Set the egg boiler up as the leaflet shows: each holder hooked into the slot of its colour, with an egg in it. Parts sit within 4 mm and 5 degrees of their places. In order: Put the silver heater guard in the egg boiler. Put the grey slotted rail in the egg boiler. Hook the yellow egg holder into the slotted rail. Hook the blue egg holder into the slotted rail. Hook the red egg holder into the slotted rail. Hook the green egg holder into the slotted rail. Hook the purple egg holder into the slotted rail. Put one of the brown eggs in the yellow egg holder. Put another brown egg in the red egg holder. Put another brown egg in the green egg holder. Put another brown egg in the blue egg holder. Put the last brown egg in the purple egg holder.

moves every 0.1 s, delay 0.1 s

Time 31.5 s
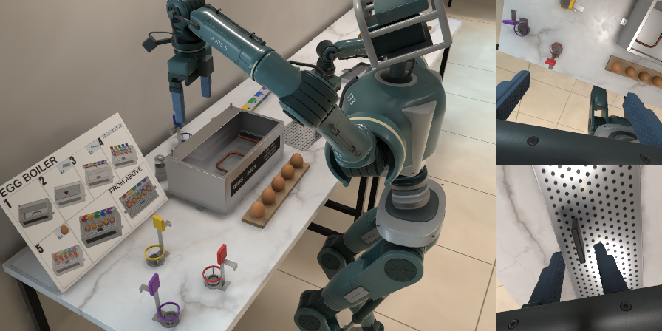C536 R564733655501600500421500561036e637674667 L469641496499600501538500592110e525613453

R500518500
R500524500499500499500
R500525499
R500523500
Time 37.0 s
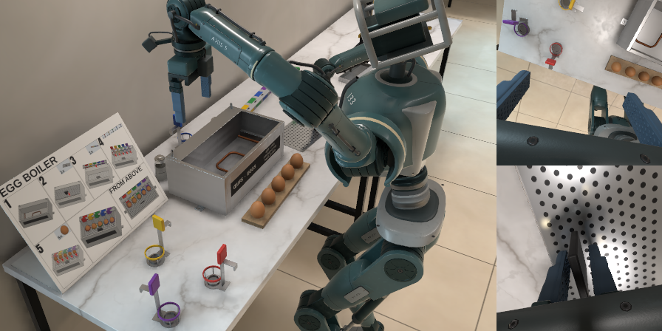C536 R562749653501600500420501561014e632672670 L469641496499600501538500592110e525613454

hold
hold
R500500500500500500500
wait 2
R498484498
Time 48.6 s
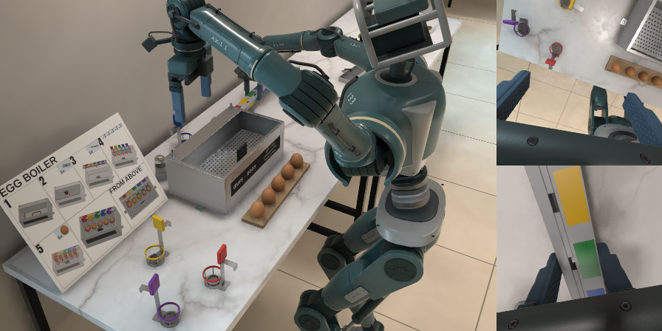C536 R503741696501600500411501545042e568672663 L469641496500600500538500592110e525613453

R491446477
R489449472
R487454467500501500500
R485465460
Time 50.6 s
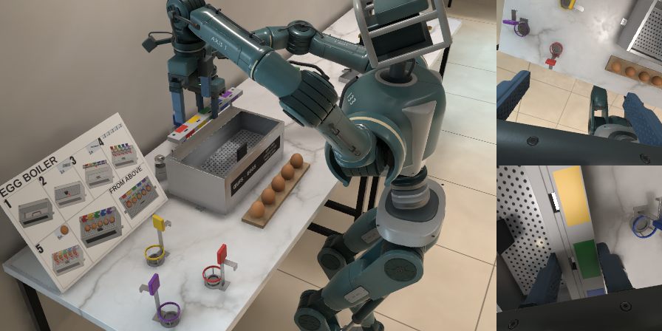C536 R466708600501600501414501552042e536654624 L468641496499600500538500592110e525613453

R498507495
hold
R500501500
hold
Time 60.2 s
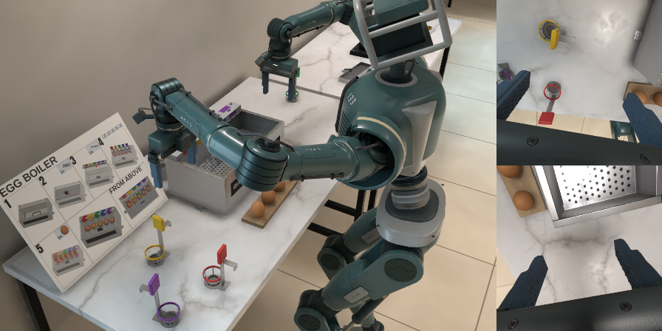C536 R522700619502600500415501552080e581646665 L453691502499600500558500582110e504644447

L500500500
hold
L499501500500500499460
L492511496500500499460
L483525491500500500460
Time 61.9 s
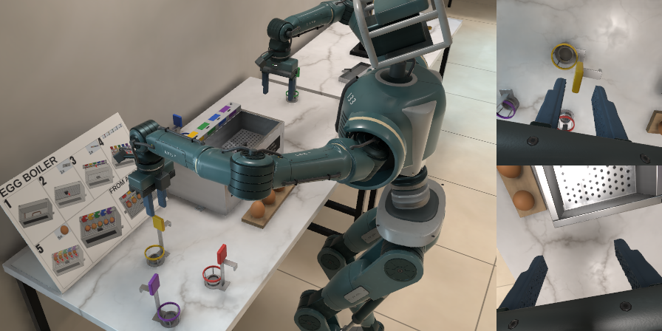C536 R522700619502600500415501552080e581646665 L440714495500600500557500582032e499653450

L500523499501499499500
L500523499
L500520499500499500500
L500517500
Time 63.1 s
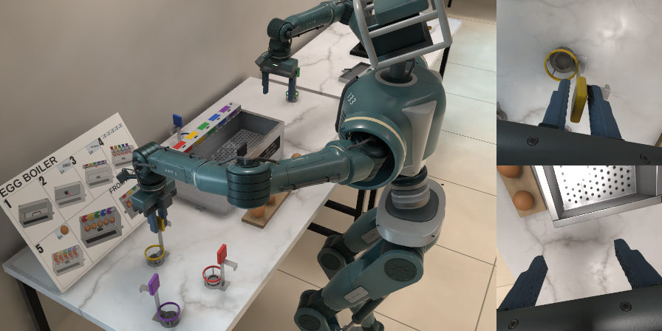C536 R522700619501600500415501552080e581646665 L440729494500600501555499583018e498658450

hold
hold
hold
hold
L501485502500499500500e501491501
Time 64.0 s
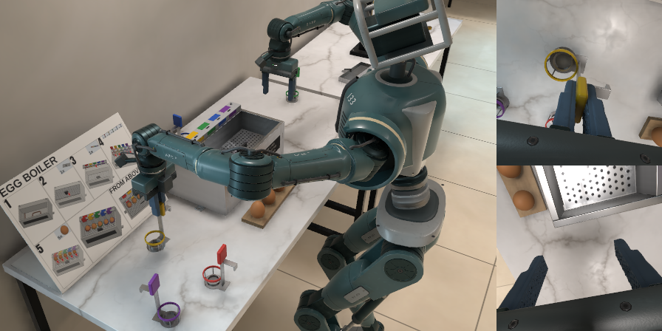C536 R522700619502600500415501552080e581646665 L441712499500600501548499588009e499652451

L511459532500481500500
L515468542500476500500e496479521
L517474548500472500500e495478527
L519478551500470500500e494480531
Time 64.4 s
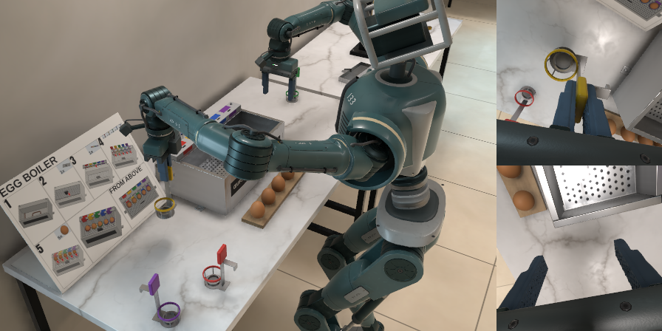C536 R522700619502600500415501552080e581646665 L447698515500600501517499599009e497643459

L519480553500468500500e495482533
L519483554500468500500e496482536
L519487554500468500500e497484538
L519492555500467500500e498487540
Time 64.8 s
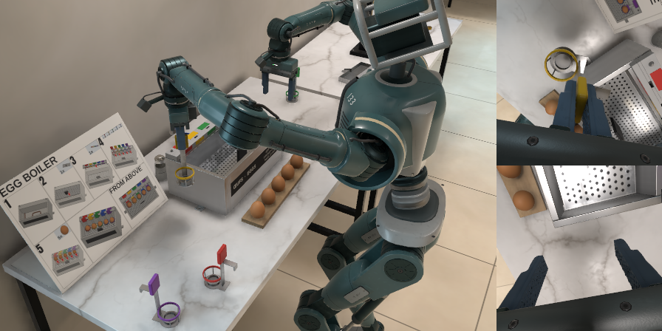C536 R522700619501600500415501552080e581646665 L455691535501600501476500597009e496637471

L520495556501466501500e500488543
L520498556501467501500e502490545
L519501554500468500500e504493545
L517508547500471500500e503498541
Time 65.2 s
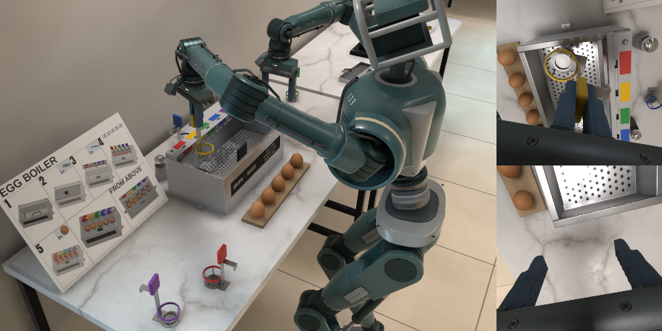C536 R522700619502600500415501552080e581646665 L464689562501600501429500571009e496631494

L513517538500477500500e502503533
L506525526501485500500e499509523
L500530516501491500500e497512515
L496530509
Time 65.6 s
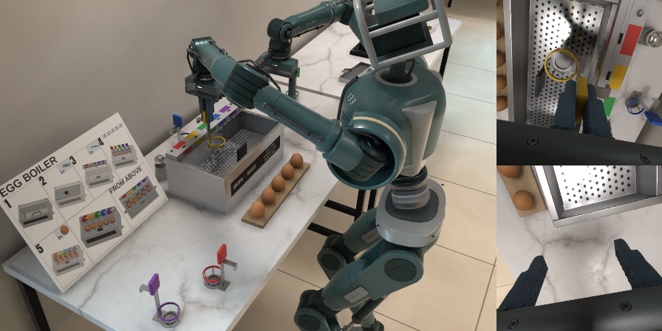C536 R522701619502600500415501552080e581646665 L468697574501600501415500552009e496633504

L495525505
L495518503
L496510501
L498504501
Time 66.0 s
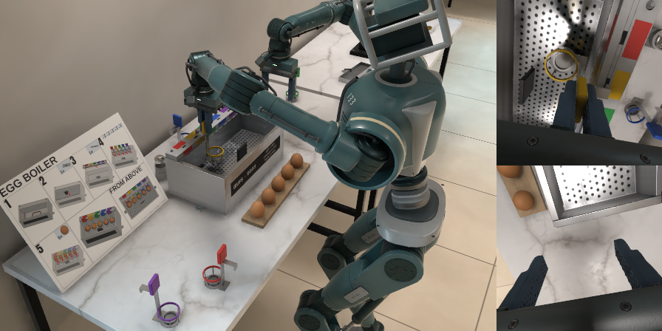C536 R522700619501600500415501552080e581646665 L465707576501600501414500550009e494639508

hold
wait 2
L500501499
L499503499
L499505499
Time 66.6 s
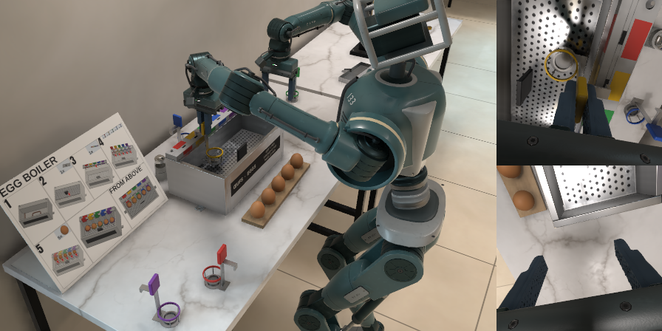C536 R522700619501600500415501552080e581646665 L465707576501600501414500550009e494639508

L499506500
L500506500
L500506500
L500505500
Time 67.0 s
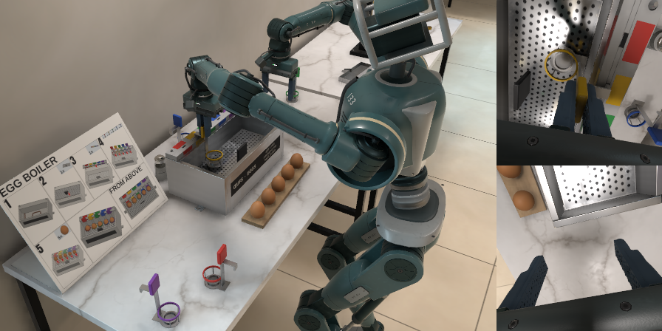C536 R522700619502600500415501552080e581646665 L465710576501600501414500550009e494640508

L500505500
L500504500
hold
hold
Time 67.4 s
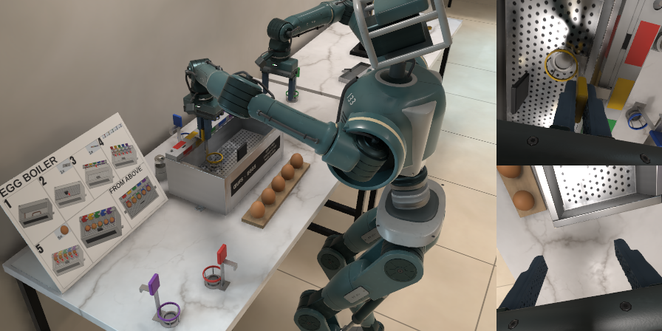C536 R522700619501600500415501552080e581646665 L465712576501600501414500550009e493641508

L500501500500500500514
hold
hold
hold
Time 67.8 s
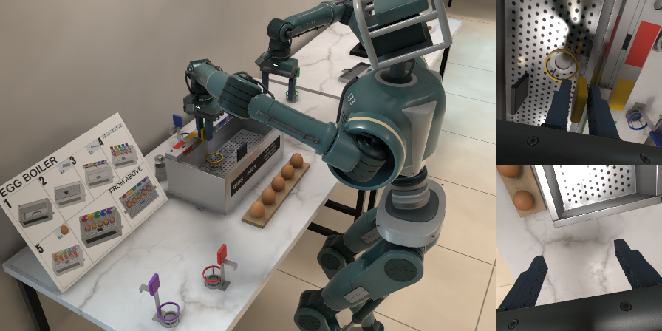C536 R522700619501600500415501552080e581646665 L465712576501600501414500550023e493642508

hold
hold
L500487500
L501475499
L501469493499500501500e506483494
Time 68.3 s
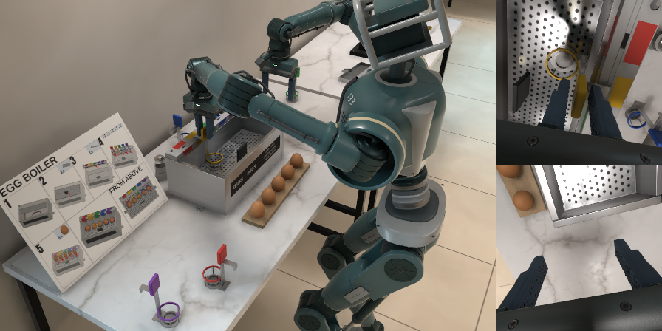C536 R522700619502600500415501552080e581646665 L465709576501600501414500550023e493641508

L502472485498499501509e507481488
L504479471497499501500e505481476
L506488458496499502500e504483464
L507497448495499503500e504486456
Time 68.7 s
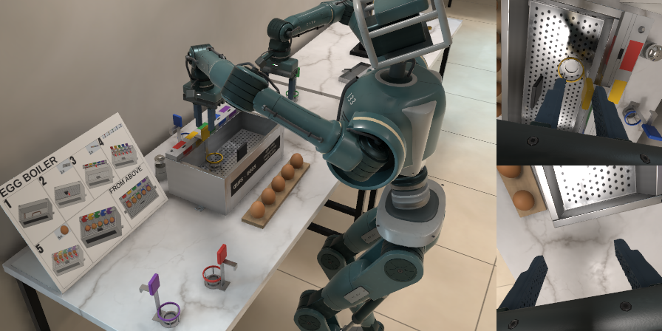C536 R522700619502600500415501552080e581646665 L467698564499600497413500549032e496632498

R497500500501499500460 L508503442495498503500e506489453
R480503502504490499460 L509507440495498502500e504498449
R460505504508479497460 L508508439494499502500e504505448
R446507504511472496462 L507509439494499503500e504514447
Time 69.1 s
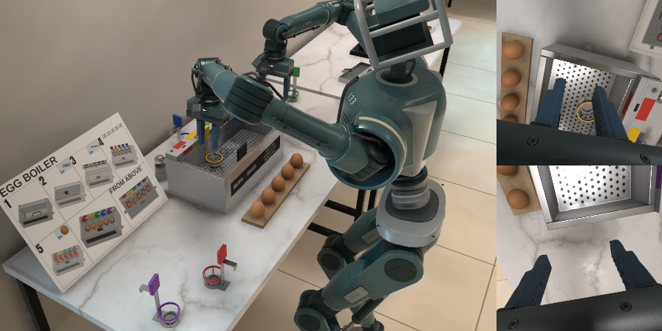C536 R516701620502600504410501543066e577646663 L470700543495599491412500548032e498629482

R441508505512470497500 L508509439494498503500e508516448
R439508506512469499500 L509508440494498503500e510521448
R437507506512468501500 L509507439494498503500e515522448
R436508505513467502500 L508508439494498502500e519522451
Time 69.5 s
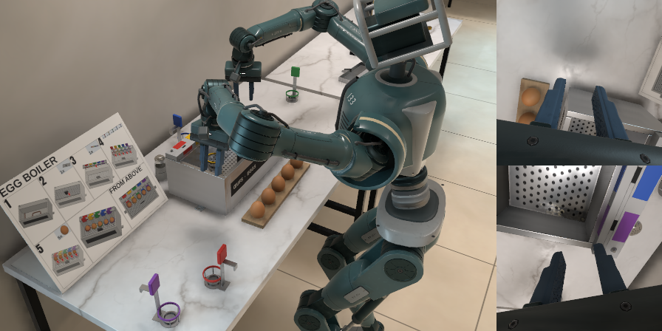C536 R491704622502598521400502501032e557646650 L474704517490598483411499546032e501636459

R435507505513468503500 L508508439494499502500e522528453
R434507505512468505500 L509508439493499502500e525534454
R434507505511468507500 L509508439493498503500
R435507504510468508500 L508508441494498503500
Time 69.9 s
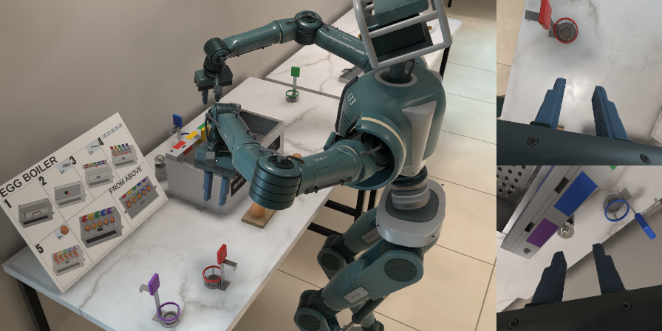C536 R464707624485593534410502455032e543650635 L477707491487596475410500544032e510648438

R438507503510470508500 L508509443494498502500
R447509502508474508500 L507511452495499501500
R459511501506480507500 L505512463496499501500
R475510502503488505500 L503510478497499501500
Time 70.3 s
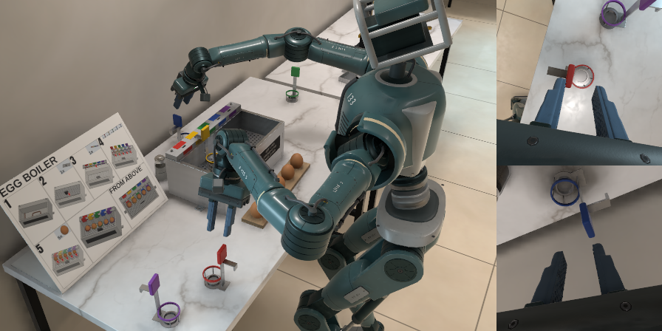C536 R440711625462586534435502424032e535659623 L481712469485594469409499542032e525665423

R487508501501494503500 L501508489
R495504501
L500501499499500500500
hold
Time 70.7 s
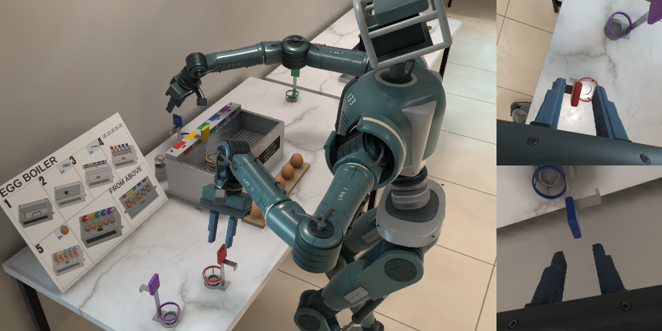C536 R435714626457584532442501419032e533663619 L481714465484593466409500542032e529670420

hold
R499508500
R498517500
R498523500500499500500
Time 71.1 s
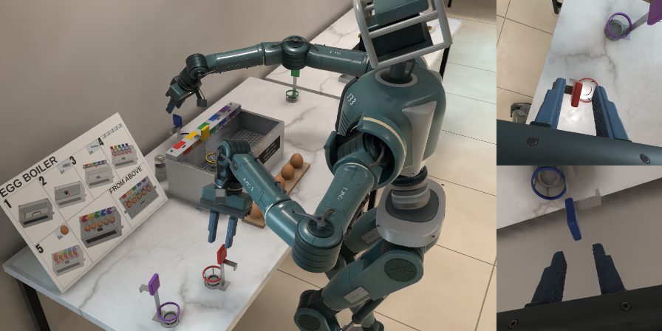C536 R435716626456584532442501419032e533664619 L481714465484593466409500542032e529670420

R499523500
R500520500
R500517500
R500512500
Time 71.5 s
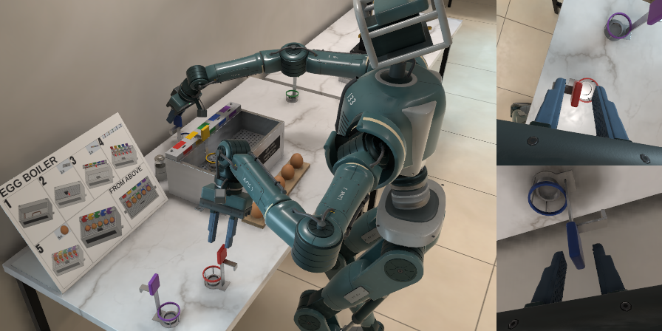C536 R434725626456584532442501418032e533670618 L481714465484593466409500542032e529670420

R500507500
R500503500
hold
hold
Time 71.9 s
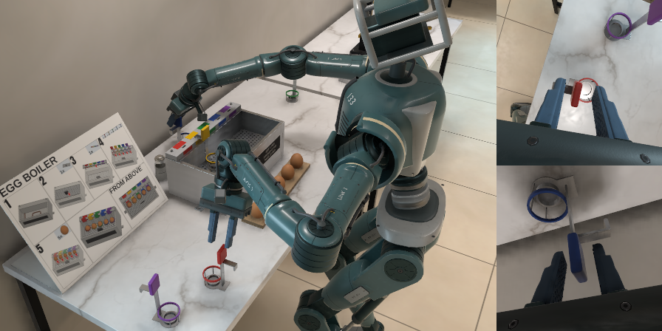C536 R434728626456584532442501418032e532671618 L481714465484593466409500542032e529670420

R500500500500500500468
hold
hold
hold
hold
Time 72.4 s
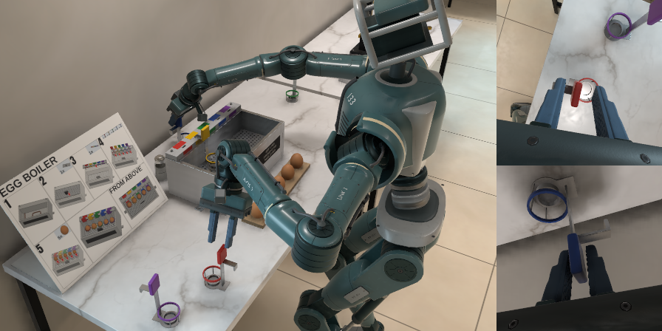C536 R434728626456584532442501418013e532671618 L481714465484593466409500542032e529670420

hold
hold
hold
R503484499500502500500
R506467498500505500500
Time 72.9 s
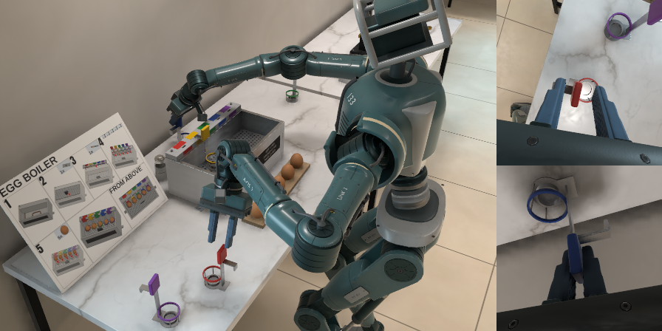C536 R435726625456584533442501419009e533670618 L481714465484593466409500542032e529670420

R511453498500509500500
R515449495500513500500
R520445494500518500500
R525445492500521500500
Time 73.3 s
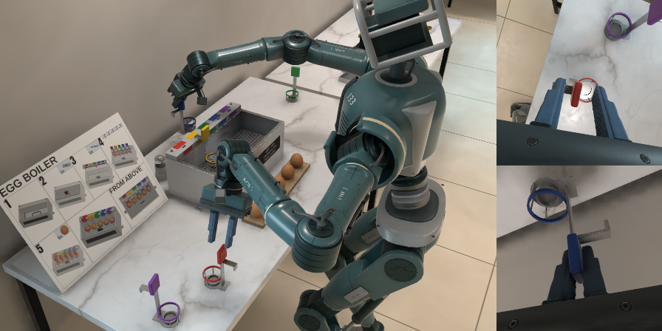C536 R441704624463584540427501431009e534656620 L481714465484593466409500542032e529670420

R529450490500524499500
R533458489500527499500
R536470487500530500500
R540482486500533500500
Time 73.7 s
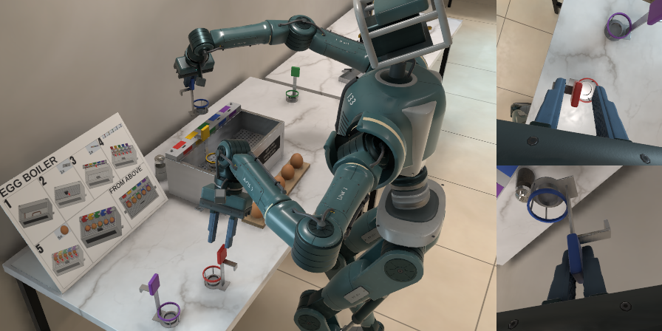C536 R455686619480584551407500464009e536645616 L481714465484593466409500542032e529670420

R542492485500535499500
R544498483500535499500
R544502482500535499500e502489492
R543505483500535499500e504485491
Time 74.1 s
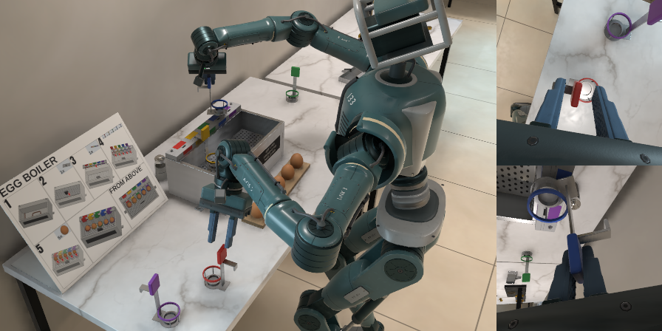C536 R471684612504583555400500507009e537643614 L481714465484593466409500542032e529670420

R538513484500532499500e504489494
R531524486500526499500e501498500 L500501500
R519533492500517500500e497508504
R507538497499510500500e495516505
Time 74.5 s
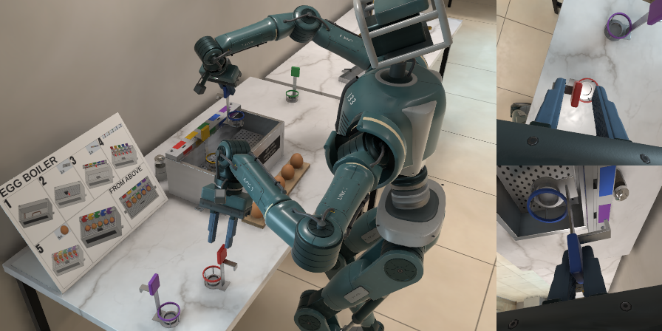C536 R486693606527583549413500549009e538639612 L481715465484593466409500542032e529670420

R499535501
R495528503
R495519503500500500500
R496512501
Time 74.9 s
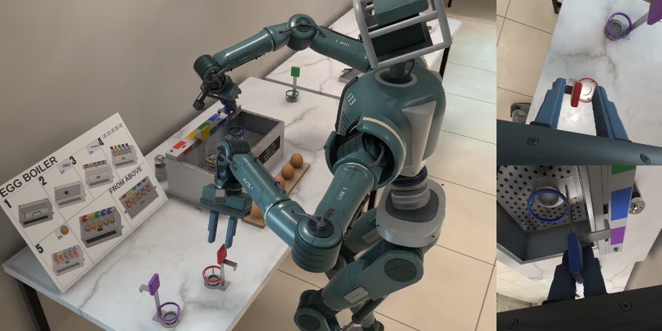C536 R485704607529583547415500552009e536645613 L481715465484593466409500542032e529670420

R498505501
hold
hold
hold
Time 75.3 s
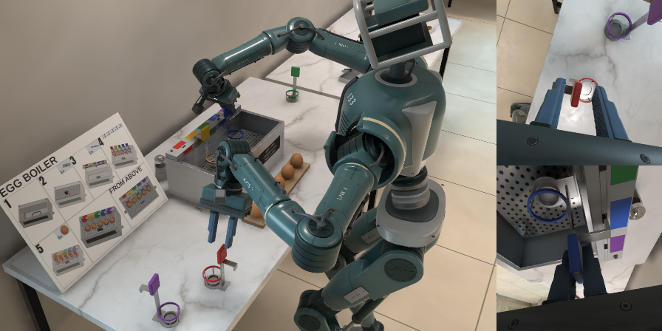C536 R484706607529583547415500552009e535647613 L481715465484593466409500542032e529670420

R500500500
R500502501
R500504501
R500505501
R500506500
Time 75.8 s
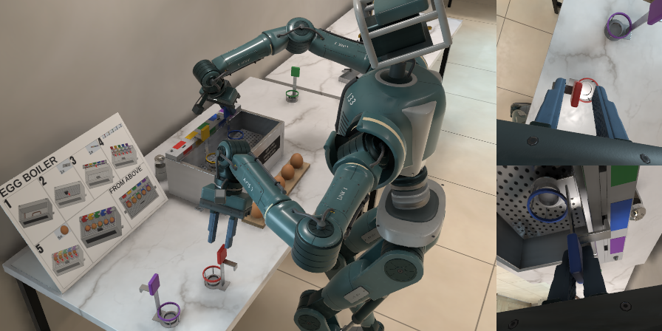C536 R484707608529583547415500552009e535648613 L481715465484593466409500542032e529670420

R500506500
R500506500
R500505500
R500504500
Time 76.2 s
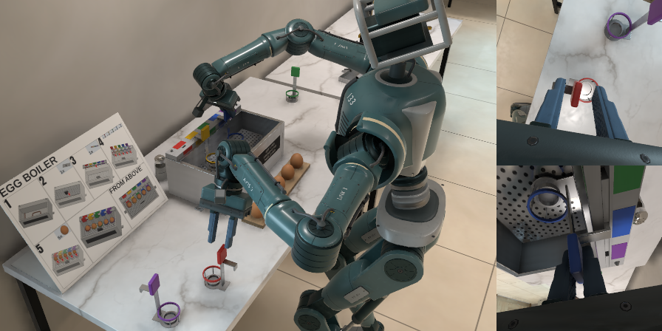C536 R484710608529583548415500552009e534649613 L481715465484593466409500542032e529670420

hold
hold
R500500500500500500514
hold
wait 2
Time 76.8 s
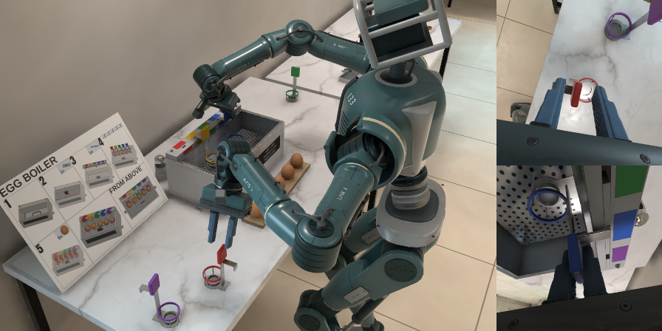C536 R484711608529583548415500552010e534649613 L481715465484593466409500542032e529670420

hold
hold
hold
hold
R500487500 L499508500
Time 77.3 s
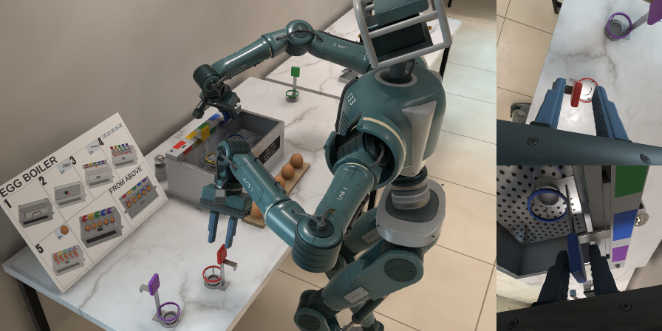C536 R484711608529583548415500552023e534649613 L481715465484593466409500542032e529670420

R500475501 L499517499500501500500
R503470506499503501500 L500521499
R508472513498506501509 L500522499
R516481525497510502500 L500520500
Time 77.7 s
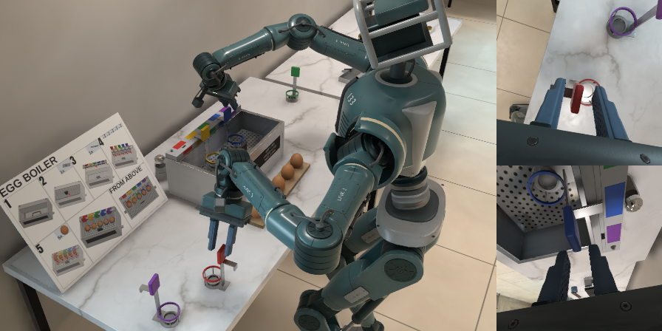C536 R485699610530584545417500556028e537643616 L481723464484593466409500542032e530671420

R522491536496514503500 L500516500
R527499545495517504500e527488548 L500511501
R529505549494519505500 L500507501500500500468
R530507550494520506500 L500503500
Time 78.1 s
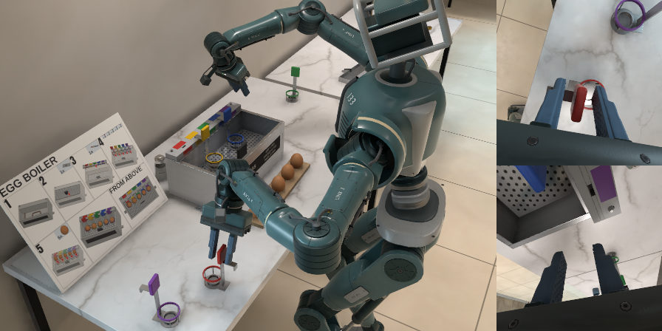C536 R496698628534589531432500573032e548639635 L481728464484593466409500542029e529671420

R530507550495520506500
R529507551496520506500 L500500500
R529508551496520507500
R528508551496520507500e542504532
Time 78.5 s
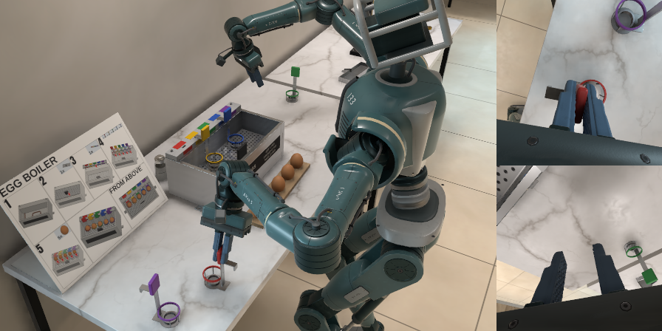C536 R509702650532594515457500590032e565640654 L481728464484593466409500542010e529671420

R528507551497520507500
R528507551498520507500
R528507551499520508500
R527507552500520508500
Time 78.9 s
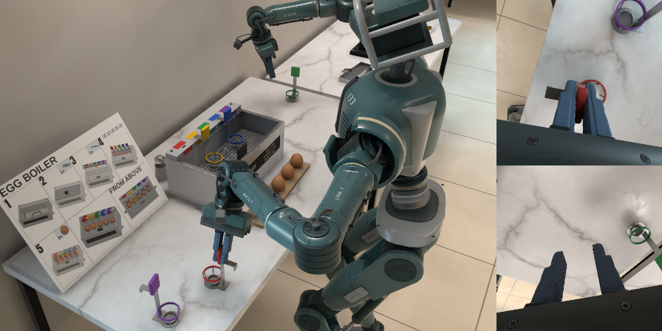C536 R522705672523597503485501599032e583644665 L481728464484593466409500542009e530671420

R527506552500520508500e538520517
R527507553500520508500e535519513
R528508553501519508500e530516510
R527507552502519507500e526519508
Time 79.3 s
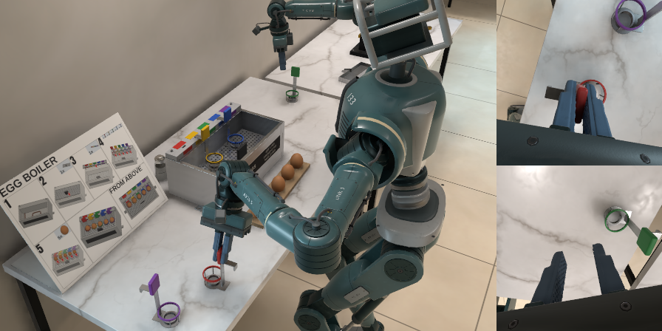C536 R532708691513599498511501599032e595650670 L481728464484593466409500542009e530671420

R526507550502519507500e522517506
R522510543502516506500e516511503
R516511532502512505500
R510510519502507503500
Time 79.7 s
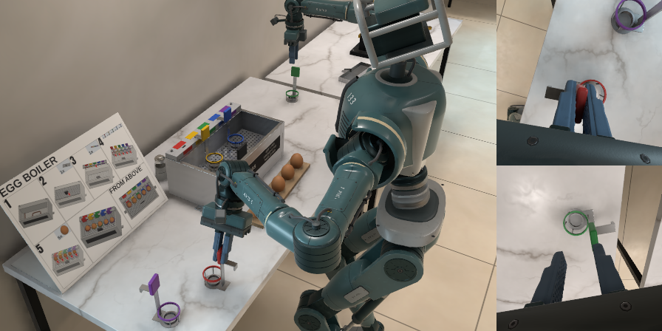C536 R543712710503600498536501593032e605656672 L481728464484593466409500542009e529671420

R505508509501503501500
R501505503
hold
hold
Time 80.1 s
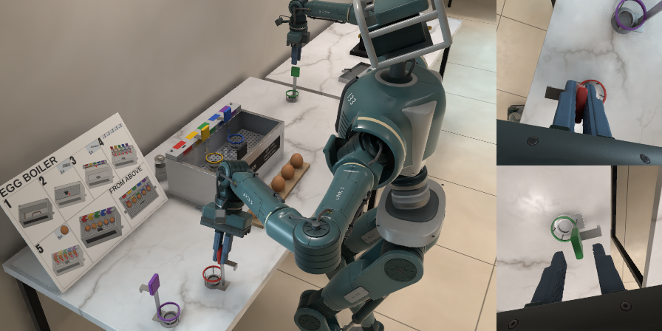C536 R545715714501600499540501592032e606658673 L481728464484593466409500542009e530671420

hold
L499485503500503500500
L498468507500506500500
L497455512500511500500
L495452516500515500500
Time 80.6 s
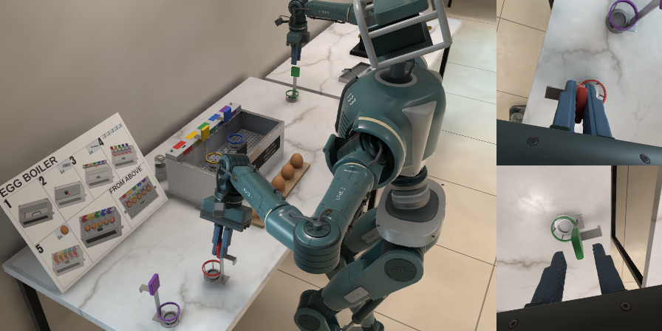C536 R545715714501600499540500592032e606658673 L480722466482593467411500546009e529671420

L493455522500520500500
L492463527500525500500
L491473532500530500500
L490482536500533500500
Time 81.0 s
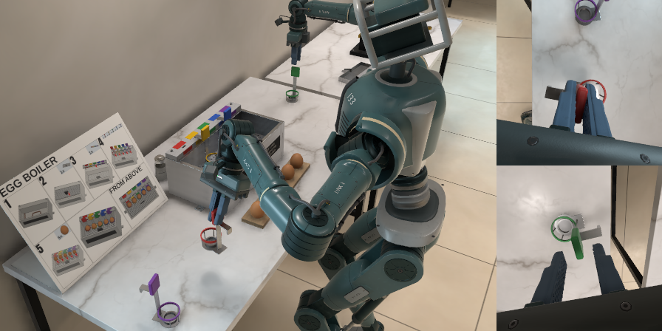C536 R545715714501600499540500592032e606658673 L478703475473593473429500570009e525664423

L490487538500534500500
L490489539500535500500
L491490539500536500500
L492490539501536500500
